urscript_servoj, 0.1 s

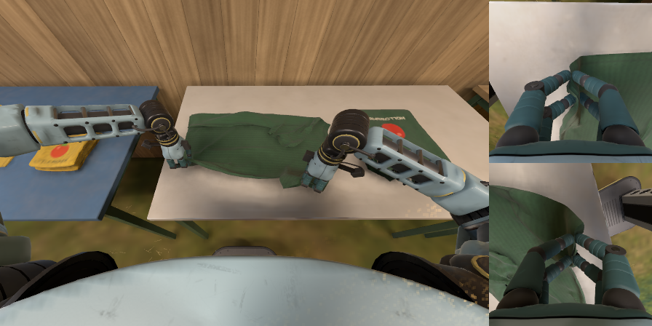R joints 41 60 -49 134 -108 103 88, 347 -207 109, -1 0 -100, -91 42 1, 0, tips 19 -2 130, 19 14 130, -19 10 129, -19 -5 129. L joints 101 53 -120 109 -91 68 55, 440 225 60, 0 0 -100, 100 1 0, 0, tips 18 9 131, 19 -6 132, -19 4 127, -19 17 129. Torso joints 689. Base. Head 0 58. Camera 122 0 574, 53 0 -85, 0 -100 0
servoj([0.7225, 1.0458, -0.8563, 2.3327, -1.8904, 1.7903, 1.5394]) # right
rq_move(255) # right
set_thumb([0.019, -0.002, 0.130]) # right
set_index([0.019, 0.014, 0.130]) # right
set_middle([-0.019, 0.010, 0.129]) # right
set_ring([-0.019, -0.005, 0.129]) # right
servoj([1.7548, 0.9240, -2.0911, 1.9101, -1.5864, 1.1834, 0.9666]) # left
rq_move(255) # left
set_thumb([0.018, 0.009, 0.131]) # left
set_index([0.019, -0.006, 0.132]) # left
set_middle([-0.019, 0.004, 0.127]) # left
set_ring([-0.019, 0.017, 0.129]) # left
set_torso([0.689])
set_base([0.000, 0.000, 0.0000])
set_head([0.0010, 1.0127])

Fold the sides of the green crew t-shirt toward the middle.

servoj([0.8355, 0.9872, -0.8670, 2.2373, -1.8366, 1.8461, 1.4133]) # right
set_thumb([0.019, 0.024, 0.110]) # right
set_index([0.019, -0.026, 0.101]) # right
set_middle([-0.019, -0.027, 0.101]) # right
set_ring([-0.019, 0.030, 0.100]) # right
servoj([1.7599, 0.9045, -2.0738, 1.8641, -1.5575, 1.1989, 0.9352]) # left
rq_move(254) # left
set_thumb([0.018, -0.023, 0.110]) # left
set_index([0.019, 0.038, 0.094]) # left
set_middle([-0.019, 0.034, 0.099]) # left
set_ring([-0.019, -0.018, 0.106]) # left
set_head([0.0002, 1.0113])
